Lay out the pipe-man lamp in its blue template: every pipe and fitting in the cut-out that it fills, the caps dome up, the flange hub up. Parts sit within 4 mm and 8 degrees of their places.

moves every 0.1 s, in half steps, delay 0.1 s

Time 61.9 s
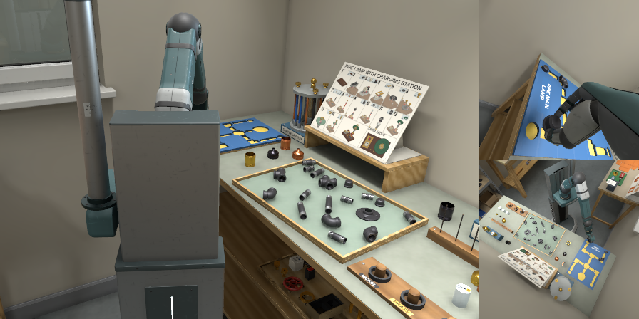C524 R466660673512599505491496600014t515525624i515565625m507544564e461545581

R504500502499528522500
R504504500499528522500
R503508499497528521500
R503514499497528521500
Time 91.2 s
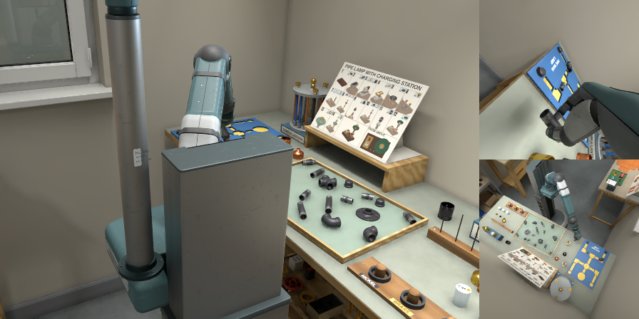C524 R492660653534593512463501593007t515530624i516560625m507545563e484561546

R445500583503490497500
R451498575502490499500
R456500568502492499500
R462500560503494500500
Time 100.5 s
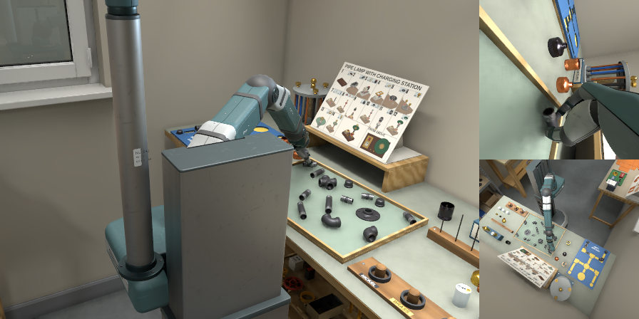C524 R574675644557581509484500599009t515529625i516561626m506544574e516580547

Rt501513496i502488495
Rm500500497
Rt501514496i502487496m500500497
Rm500500497
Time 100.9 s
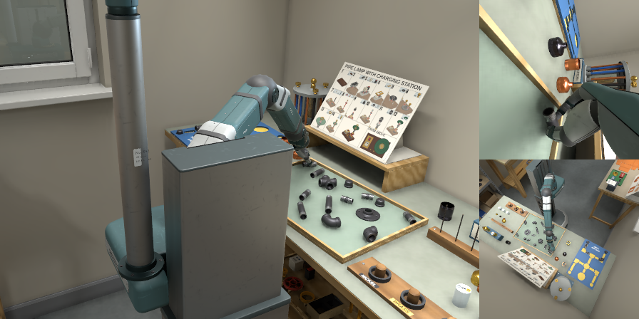C524 R574675644557581509484500599007t516530624i516560625m506544570e516580547

Rm500500497
hold
R500496500i501487496m500500497
R500482500
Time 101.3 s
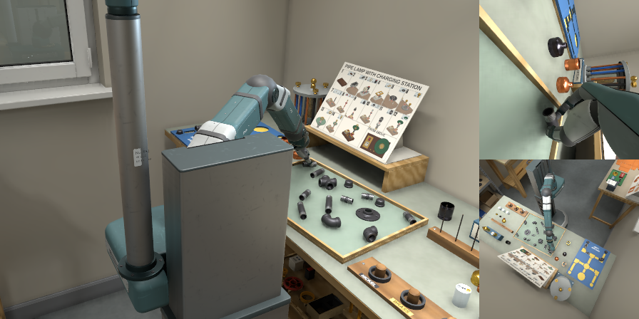C524 R574675644557581509484500599007t515530624i517560625m506544567e516580547

R497464500
R492446499m500500497
R480438501500498500500
R451446505498494501500
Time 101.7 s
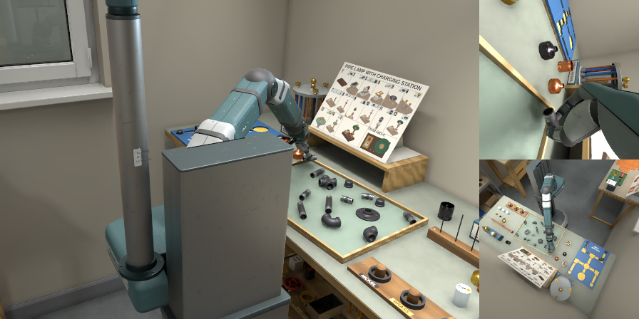C524 R572667644557581509484500599007t515530624i516560626m507544564e515576546

R423464509498490501500
R403480510500488503500
R396494511500488503500
R393500511498486504500
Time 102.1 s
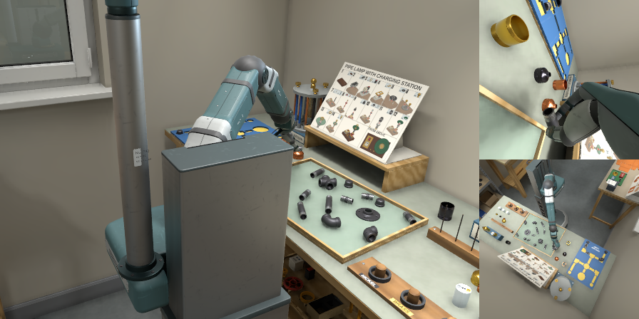C524 R556660646555582513477500597007t515530624i516560626m507544563e508567544

R393500511498486504500
R393498511500486503500
R390500511500484503500
R390500511497484503500
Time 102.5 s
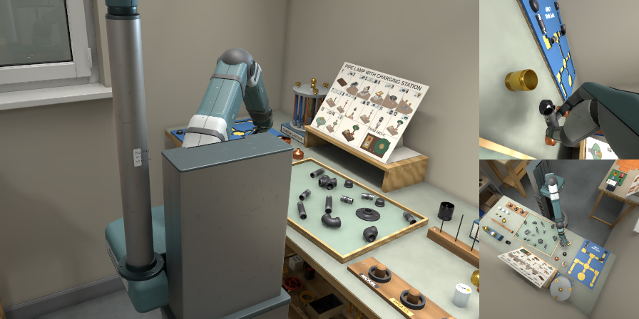C524 R533660648552583519467500594007t515530624i516560626m507544563e499562544

R391500513497484503500
R393500511498486504500
R394500513498486504500
R400498510498486501500
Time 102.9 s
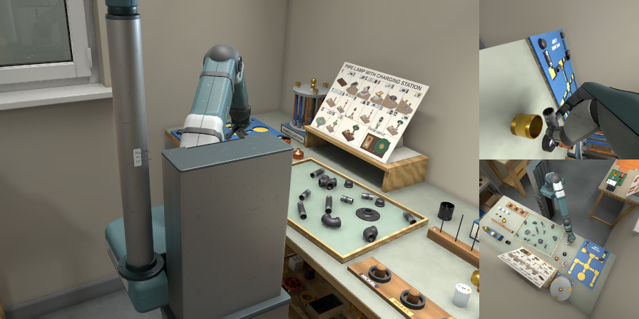C524 R511660650548585523456500590007t515530624i516560626m507544563e491560545

R410498510498486501500
R420500509500488503500
R432500507500492503500
R459500504498494501500
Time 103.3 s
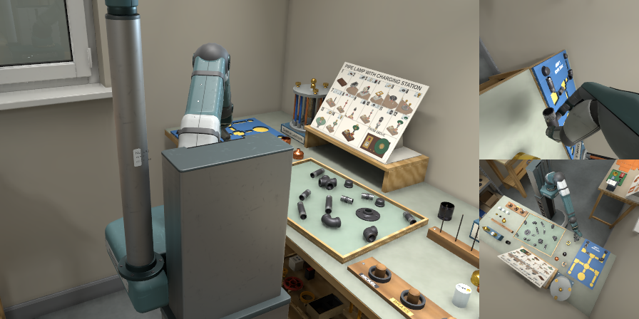C524 R493660652545585527448501586007t515530624i516560626m507544563e483560545

hold
R497500500
hold
hold
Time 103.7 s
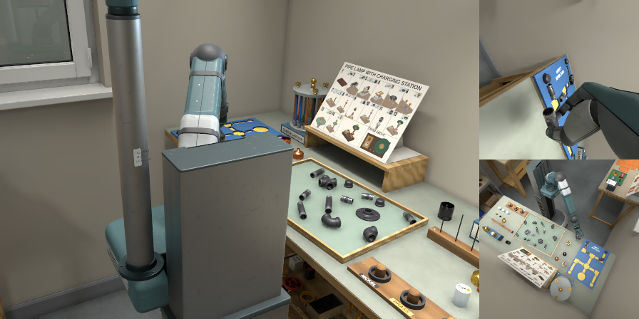C524 R489660653544586527447501585007t515530624i516560626m507544563e481560546

hold
R514500477503500497500
R527500452506500495500
R539498432506500492500
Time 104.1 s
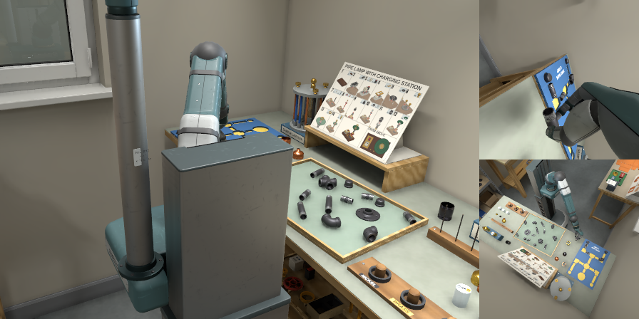C524 R491660650545585528447501585007t515530624i516560626m507544563e482559545

R545500424506500492500
R548502421505502490500
R546500422505502490500
R543500428505502490500
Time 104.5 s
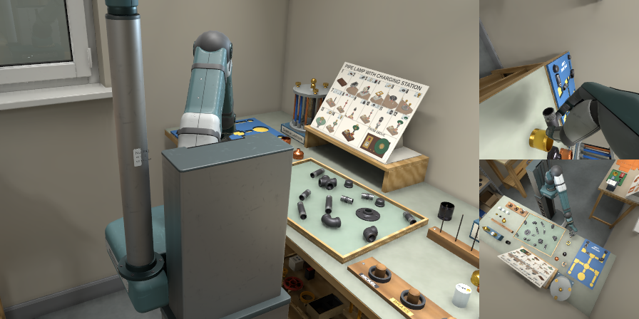C524 R500660634551580532447500585007t515530624i516560626m507544563e485551538

R537500439503502492500
R525500465503502495500
R511500488
hold
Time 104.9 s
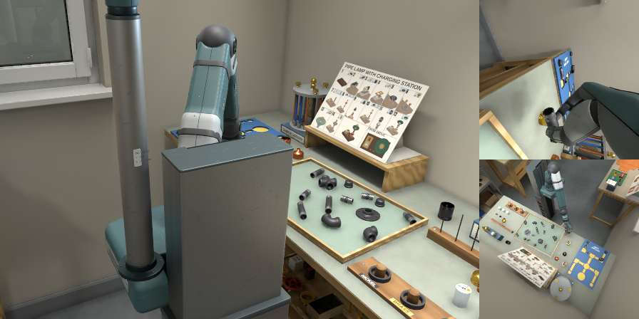C524 R506660624555577534448499585007t515530624i516560626m507544563e487546532

R501500502
hold
hold
B502500500
B508500500
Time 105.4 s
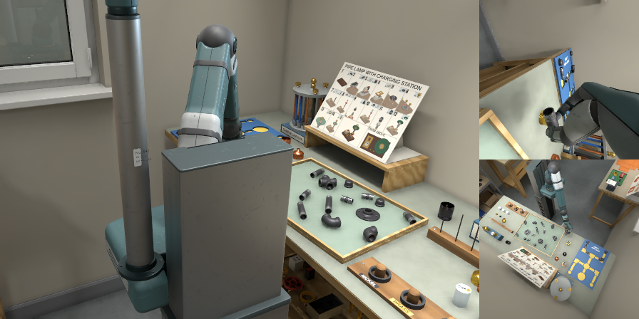C524 R506660624555577534448500586007t515530624i516560626m507544563e487546532

B517500500
B526500500
B534500500
B542500500
